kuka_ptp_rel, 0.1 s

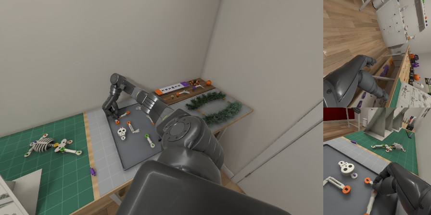R joints 51 46 -19 44 85 -105 -67, 457 -444 30, -33 18 -93, 49 87 -1, 0, tips 15 39 125, 18 49 125, 6 44 68, -10 41 61, -21 40 55. L joints -19 33 38 111 21 -44 137, 404 608 102, 100 0 -6, 3 -82 57, 96, tips 15 12 123, 21 -106 124, 4 -106 125, -13 -107 122, -28 -104 102. Torso joints 318. Base. Head -69 41. Camera 32 -79 555, 25 -70 -66, -93 -36 2

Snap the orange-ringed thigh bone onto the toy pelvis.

R: SET_thumb({thumb_x 0.0, thumb_y 1.1, thumb_z 0.1})
R: SET_index({index_x 0.8, index_y -1.9, index_z -0.9})
R: SET_little({little_x -0.5, little_y 1.1, little_z -0.8})
